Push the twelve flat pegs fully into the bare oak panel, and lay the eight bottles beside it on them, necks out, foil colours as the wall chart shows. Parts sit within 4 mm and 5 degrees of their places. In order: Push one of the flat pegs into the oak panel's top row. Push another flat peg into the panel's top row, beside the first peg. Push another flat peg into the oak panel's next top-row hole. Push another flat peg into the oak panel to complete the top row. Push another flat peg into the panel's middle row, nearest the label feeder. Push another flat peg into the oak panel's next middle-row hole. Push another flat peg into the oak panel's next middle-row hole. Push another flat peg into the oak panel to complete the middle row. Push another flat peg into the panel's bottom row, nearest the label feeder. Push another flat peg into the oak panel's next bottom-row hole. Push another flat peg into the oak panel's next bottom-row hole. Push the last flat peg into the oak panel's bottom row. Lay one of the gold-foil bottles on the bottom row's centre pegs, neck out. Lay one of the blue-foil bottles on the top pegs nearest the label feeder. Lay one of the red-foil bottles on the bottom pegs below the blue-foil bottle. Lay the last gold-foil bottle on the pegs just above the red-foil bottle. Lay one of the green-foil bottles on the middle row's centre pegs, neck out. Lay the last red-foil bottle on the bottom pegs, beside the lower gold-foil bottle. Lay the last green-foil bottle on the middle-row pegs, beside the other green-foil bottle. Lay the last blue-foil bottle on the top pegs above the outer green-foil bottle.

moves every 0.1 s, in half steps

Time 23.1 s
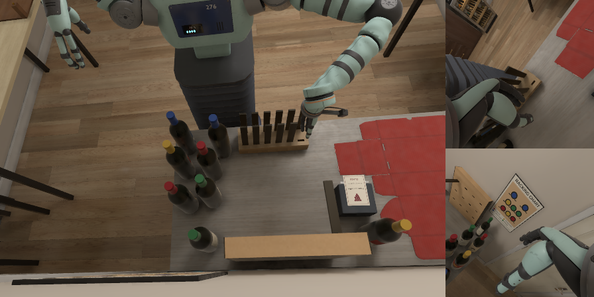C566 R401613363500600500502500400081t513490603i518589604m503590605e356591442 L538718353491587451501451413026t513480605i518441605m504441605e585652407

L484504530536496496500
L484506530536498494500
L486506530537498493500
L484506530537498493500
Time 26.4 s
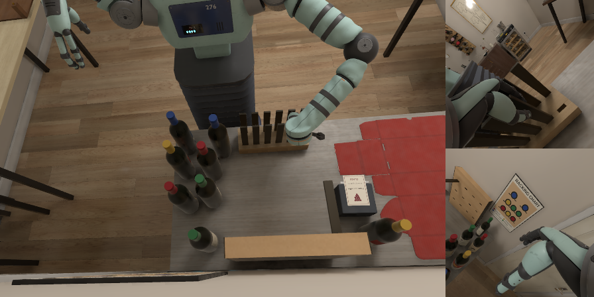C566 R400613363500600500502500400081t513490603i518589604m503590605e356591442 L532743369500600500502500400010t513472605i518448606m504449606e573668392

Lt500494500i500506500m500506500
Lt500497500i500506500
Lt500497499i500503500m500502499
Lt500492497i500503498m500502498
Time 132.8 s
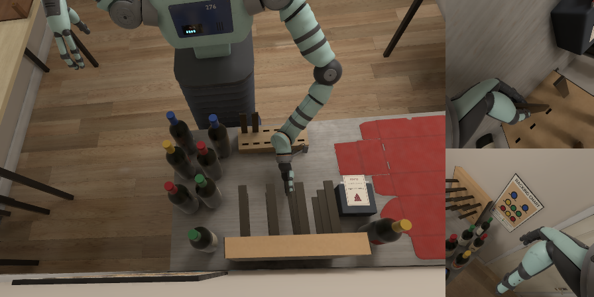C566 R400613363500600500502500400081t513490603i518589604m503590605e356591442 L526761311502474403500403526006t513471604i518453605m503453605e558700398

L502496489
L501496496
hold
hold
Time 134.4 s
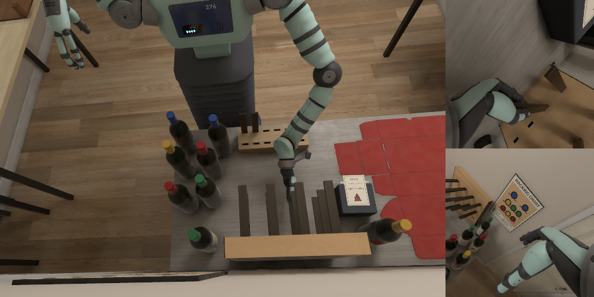C566 R400613363500600500502500400081t513490603i518589604m503590605e355590442 L526759305497474403497403526006t513471604i518453605m503453605e557697394

Lt499495499
hold
hold
L500504490494500501500t500491497i500506498m500503499
L501510477490500500500t501487495i499509497m500505498
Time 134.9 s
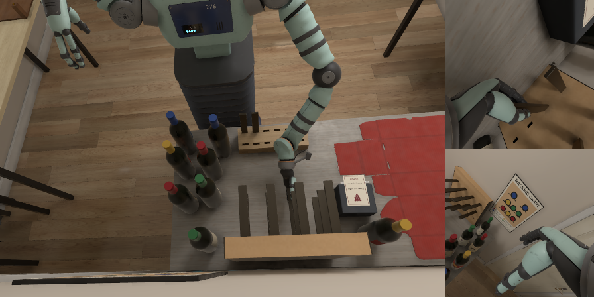C566 R400613363500600500502500400081t513490603i518589604m503590605e355590442 L526760304497473404497404527005t513471605i518453605m503453605e555698394

L500506471t501486495i499510497
L499498467
L499496469
L501496477t500490497i500507498m501504499
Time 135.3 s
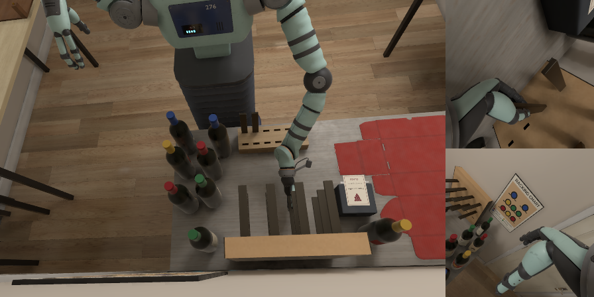C566 R400613363500600500502500400081t513490603i518589604m503590605e355590442 L527761297497470405497405530004t513470604i517453606m503453604e548700391

L501496485t500496499i500502499m500501499
L501496494t500501500i500499500m500499500
Li500498500m500498500
L499496496t500501500i500498500m500497501
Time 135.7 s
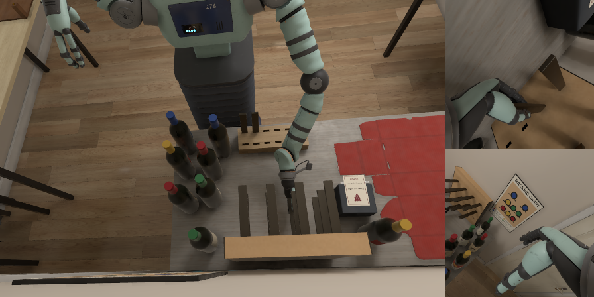C566 R400613363500600500502500400081t513490603i518589604m503590605e355590442 L527761295497470405497405530007t513472605i517452606m503452604e546700390

Lt500502500i500498500m500497500
Lt500506500i500493500m500494500
L501496504t500510499i500490499m500491500
L501496531
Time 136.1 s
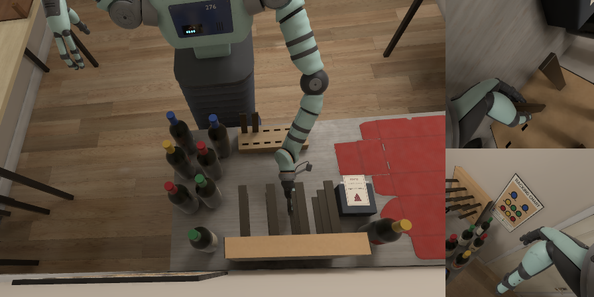C566 R400613363500600500502500400081t513490603i518589604m503590605e355590442 L526761294497470405497405530019t513477604i518445606m503446605e546700390

L500496562t500503500i500496500
L497490585502500501500
L493484596508500500500e569484540
L489476587518500500500e564468526
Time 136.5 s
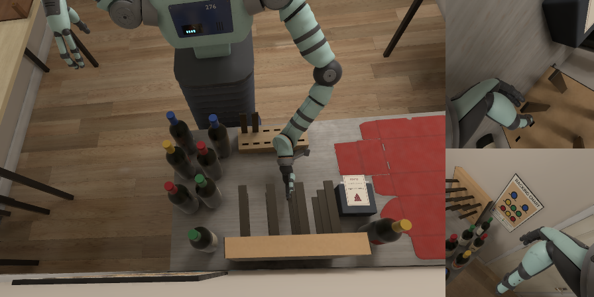C566 R400613363500600500502500400081t513490603i518589604m503590605e355591442 L526759311497474404497404526027t512480604i518441606m503442605e559698398

L485470569529500501500e554456512
L484466555533500501500
L484464547535500500500
L483464543535500502500
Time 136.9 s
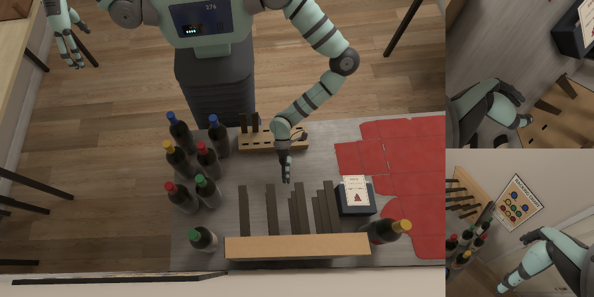C566 R400613363500600500502500400081t513490603i518589604m503590605e356591442 L523754324498498400498400502026t513480604i518441606m503442605e569687399

L483462541535500502500
L484462539535500500500
L484460539535500500500
L482460537537500500500
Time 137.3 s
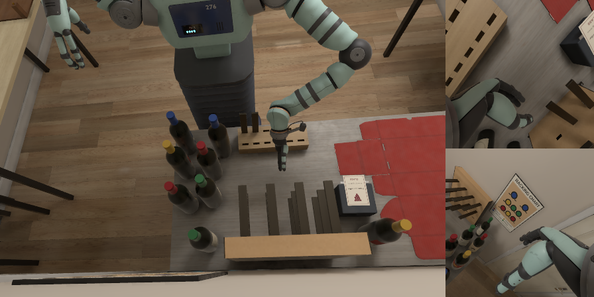C566 R400613363500600500502500400081t513490603i518589604m503590605e356591442 L519747333498524403499403476026t513480604i518441606m503441605e573676395

L482460537537498500500
L483460535537498500500
L483460535537500502500
L481460535537498502500
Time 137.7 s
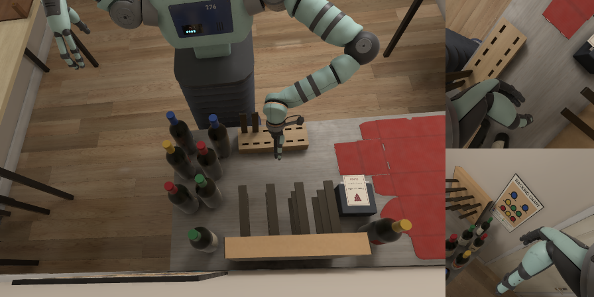C566 R400613363500600500502500400081t513490603i518589604m503590605e356591442 L516739341498550414499413450026t513480604i518441606m503441605e573665391

L483460535537498500500
L481462535537500500500
L481464535537498500500
L480466537537498500500
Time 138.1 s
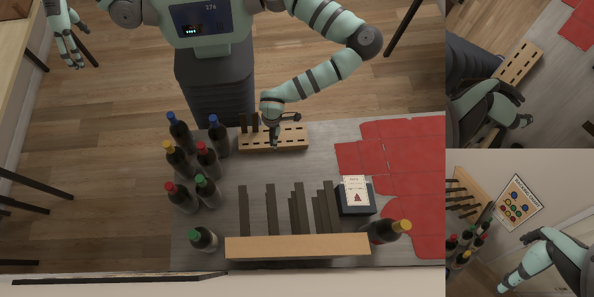C566 R400613363500600500502500400081t513490603i518589604m503590605e356591442 L512732349499572430500430428026t513480604i518441606m503441605e571655387

L480468539537498500500
L480472539537498500500
L478474540537498502500
L477476542537500502500
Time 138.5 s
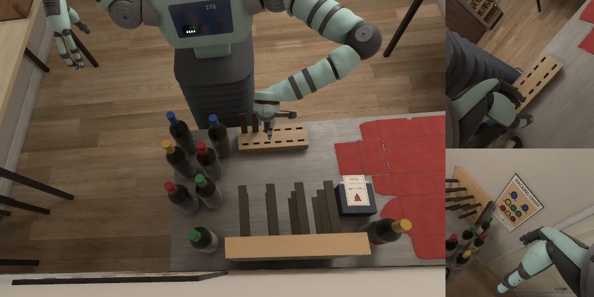C566 R400613363500600500502500400081t513490603i518589604m503590605e356591442 L507727359500588452501452412026t513480604i518441606m503441605e567650383

L479478542537500500500
L479482542537498500500
L477484544537498500500
L476486549537500500500
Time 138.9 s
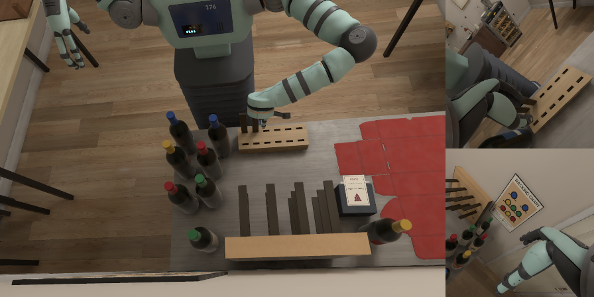C566 R400613363500600500502500400081t513490603i518589604m503590605e356591442 L503724369500598478502478402026t513480604i518441606m503441605e562648379

L475490551535498500500
L475502551527498500500
L480512548518500500500
L487510534
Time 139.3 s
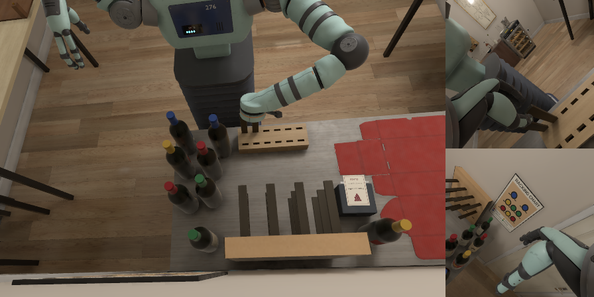C566 R400613363500600500502500400081t513490603i518589604m503590605e356591442 L497724380500600499502499400026t513480604i518441606m503441605e558651376

hold
hold
hold
hold
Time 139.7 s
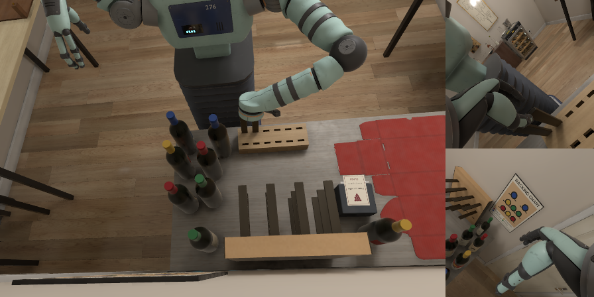C566 R400613363500600500502500400081t513490603i518589604m503590605e356591442 L497725382500600500502500400026t513480604i518441606m503441605e557652376

L500522502e498512499
L500546502e491528496
L500554502500500500500
L500556502
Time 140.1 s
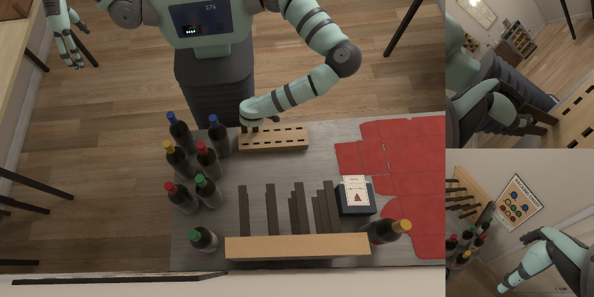C566 R400613363500600500502500400081t513490603i518589604m503590605e356591442 L497735382500600500502500400026t513480604i518441606m503441605e556657375

L500550502
L501538504
L501520504
hold
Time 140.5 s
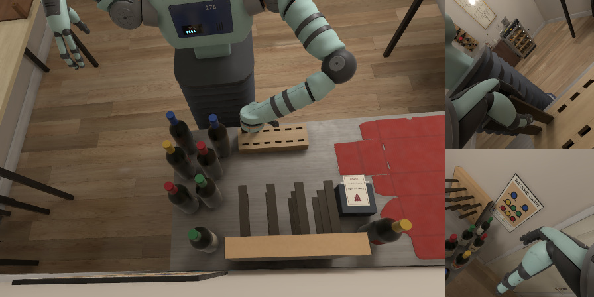C566 R400613363500600500502500400081t513490603i518589604m503590605e356591442 L497743382500600500502500400026t513480604i518441606m503441605e555664375

hold
Lt500497500i500504500m500502500
Lt500495500i500506500m500504500
Lt500495500i500506500m500504500
Lt500495500i500506500m500504500
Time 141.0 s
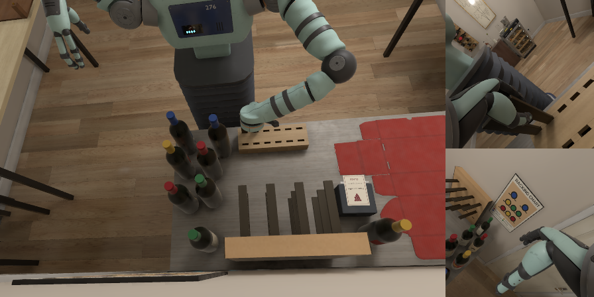C566 R400613363500600500502500400081t513490603i518589604m503590605e356591442 L497742382500600500502500400018t513476604i518446606m503445605e555664375

Lt500496500i500506500m500504500
Lt500496500i500506500m500504500
Lt500496500i500507499m500504500
Lt500496500i500507499m500504500
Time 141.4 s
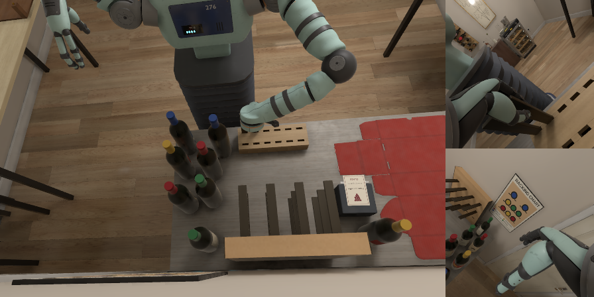C566 R400613363500600500502500400081t513490603i518589604m503590605e356591442 L497742382500600500502500400008t513472605i518453606m503449605e555664375

Lt500500499i500501500m500504501
Lt500500499m500505500
Lm500505500
Lt500498500i500503499m500501499
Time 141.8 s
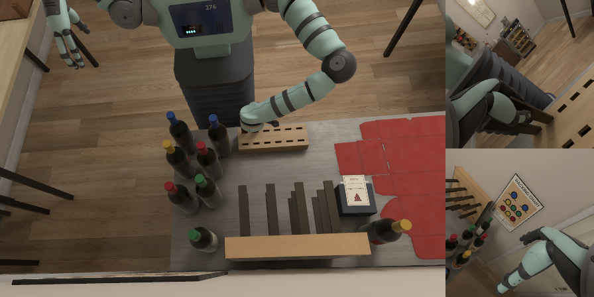C566 R400613363500600500502500400081t513490603i518589604m503590605e356591442 L497742382500600500502500400006t513473604i518454606m503454606e555664375

L500494502t500494499i500505498
L500474502
L502452500
L504438489498500500500m500501500
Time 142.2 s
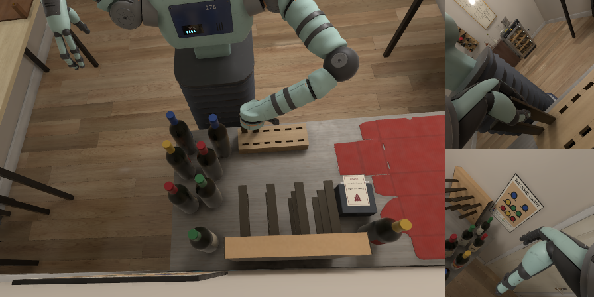C566 R400613363500600500502500400081t513490603i518589604m503590605e356591442 L497737382500600500502500400005t513472605i518455605m503454605e556660375

L505436478494500499500
L508454463484500500500
L511474450471500500500
L512488452465500500500
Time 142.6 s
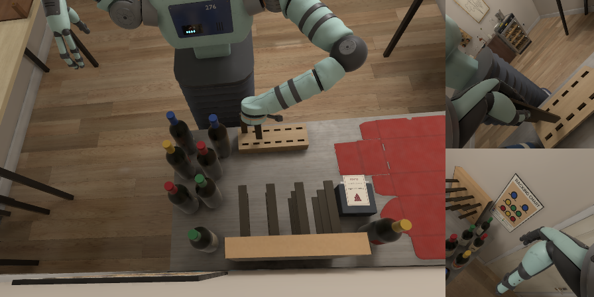C566 R400613363500600500502500400081t513490603i518589604m503590605e356591442 L498728373500599487502487401005t512472605i518455605m503453606e558652376

L511494458465500498500
L511498458465500498500
L509500461463500500500
L509504461463500500500
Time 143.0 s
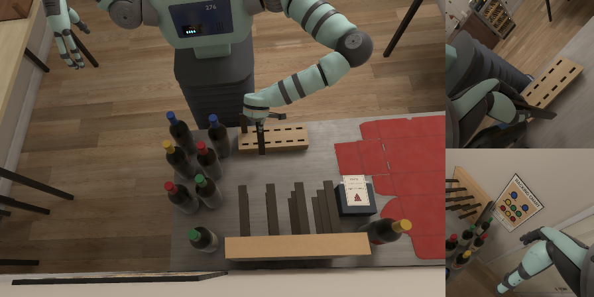C566 R400613363500600500502500400081t513490603i518589604m503590605e356591442 L501727362501592461502461408005t512472605i518455605m503453606e561650378

L510508463463500498500
L510512463463500498500e505506505
L510516465465502500500
L511520467465502500500t502495498i499503499
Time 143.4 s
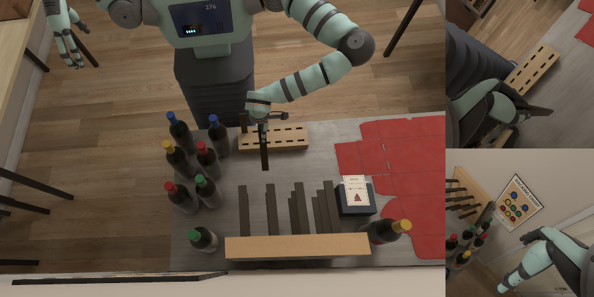C566 R400613363500600500502500400081t513490603i518589604m503590605e355590442 L503730352501578437501437422005t512472605i518455605m503453605e563652380

L509524467463500500500
L507526468463500500500
L507528470463500500500
L506530472463500500500
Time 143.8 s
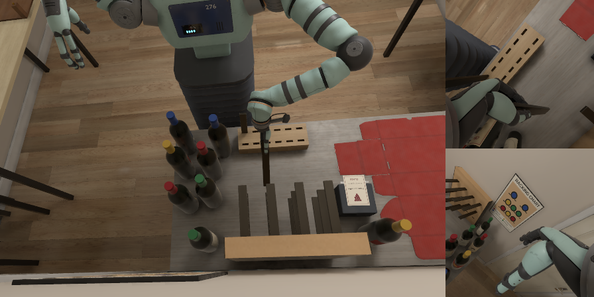C566 R400613363500600500502500400081t513490603i518589604m503590605e355590442 L505736344501558419501419442006t513472604i517455605m503454605e564660382

L506532472463500498500
L503534470463500498500
L501536471463500500500
L501536471463500500500
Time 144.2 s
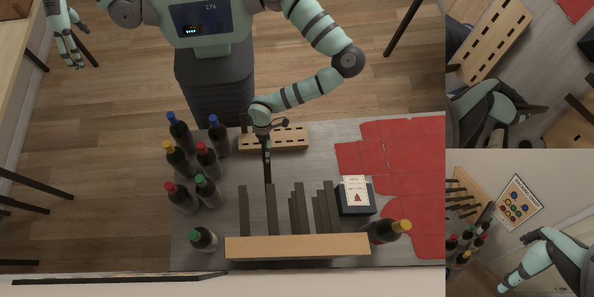C566 R400613363500600500502500400081t513490603i518589604m503590605e355590442 L505743336501534406501406466006t513473604i517455605m503454605e564672384

L501536471463500500500
L501536471463500500500
L501536469463500498500
L499536469463502498500t500495499
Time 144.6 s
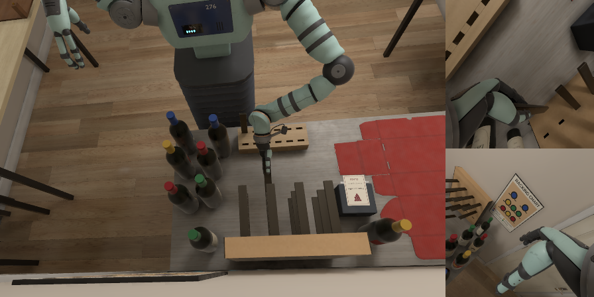C566 R400613363500600500502500400081t513490603i518589604m503590605e355590442 L506750328502507400500400493006t513472604i517455605m503454605e560684387

L499536469465502500500
L500538465465500500500
L499538461467500499500
L498532457475500500500
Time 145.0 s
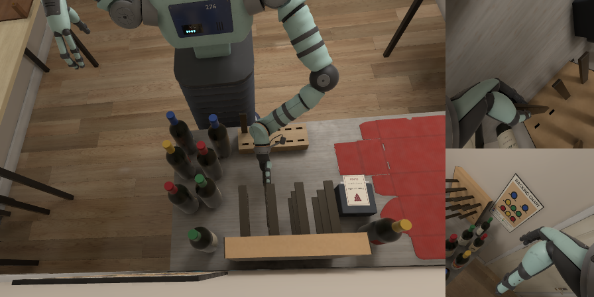C566 R400613363500600500502500400081t513490603i518589604m503590605e355590442 L505758319501480402500402520006t513473604i517455605m503454605e551696390

L498522457485500499500
L500512465494500499500
L500502475
L502498483
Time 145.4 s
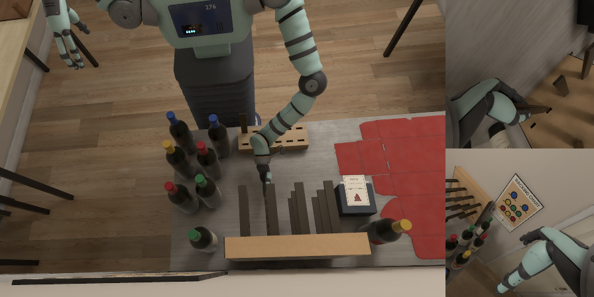C566 R400613363500600500502500400081t513490603i518589604m503590605e355590442 L505761310501474404500404526006t513473604i517455605m503454605e544699388

L502498489500500500500
hold
hold
hold
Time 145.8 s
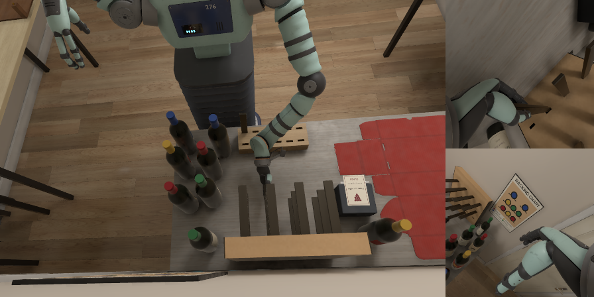C566 R400613363500600500502500400081t513490603i518589604m503590605e355590442 L505761309501474404500403526006t513473604i517455605m503454605e543699387

L503492497
L504488491
L502490489
L501494487
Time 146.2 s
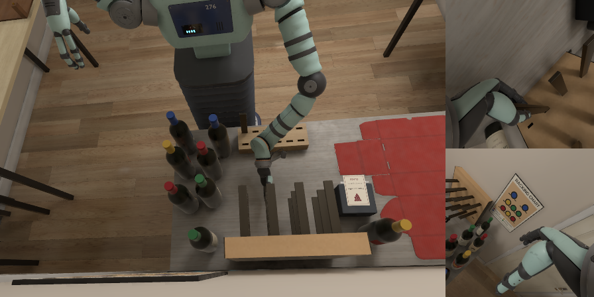C566 R400613363500600500502500400081t513490603i518589604m503590605e355590442 L505760307501474403500403526006t513473604i517455605m503454605e543698387

L499496488
L500496490t499495499
hold
hold
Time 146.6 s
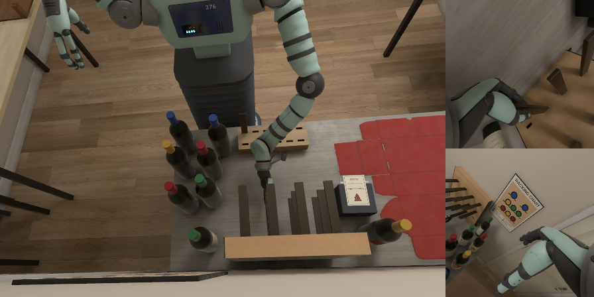C566 R400613363500600500502500400081t513490603i518589604m503590605e355590442 L505760305501474403500403526006t512473605i517455605m503454605e542697386

hold
L502502489496500501500t500491497i500506498m500503498
L501504477494500501500t501486496i500509497m500504498
L500502471496500501500t501485495i500510497
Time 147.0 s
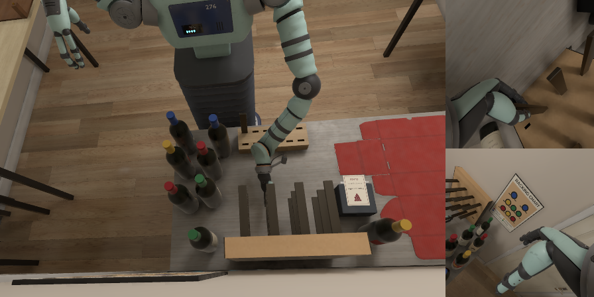C566 R400613363500600500502500400081t513490603i518589604m503590605e355590442 L506761301501471404501404529005t513471604i518455606m503454605e539698385

L501498469i499510496m501504498
L501498471
L500496475t500490497i499508497m500503499
L501496485t500496499i500502499m500501500
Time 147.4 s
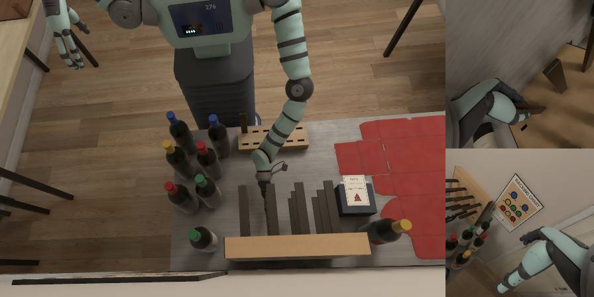C566 R400613363500600500502500400081t513490603i518589604m503590605e355590442 L505761295501471404501404529005t513472604i518455606m503454605e533699384

L503496493t500501500i501499500m499499500
Lt500501500i501498500m500498500
L501496496t500501500i500498500m500497500
Lt500502500i500498500m500497500
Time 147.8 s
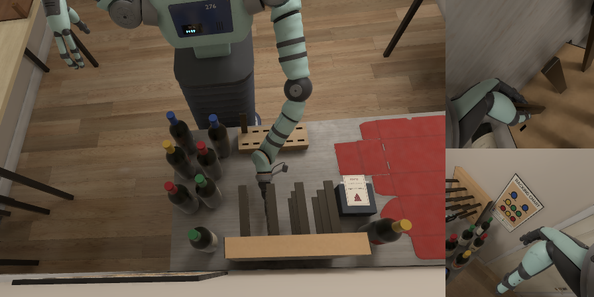C566 R400613363500600500502500400081t513490603i518589604m503590605e355590442 L506761294501471404500404529009t512474605i519452606m503452605e532699383

Lt500506500i500493500m500494500
L499496506t501510499i500487499m500490500
L501496531i499490499e521496501
L502498561t500503500i499495500
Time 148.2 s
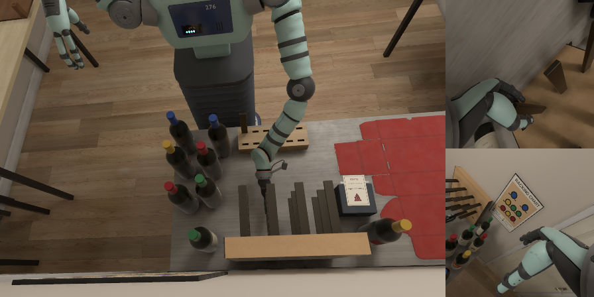C566 R400613363500600500502500400081t513490603i518589604m503590605e355590442 L505761298501471404500404529028t513482604i518442605m503442605e535698384

L499492582502500501500t500498500
L495482594508500500500
L495472585518500500500t500498500
L493466567527502502500e556462501
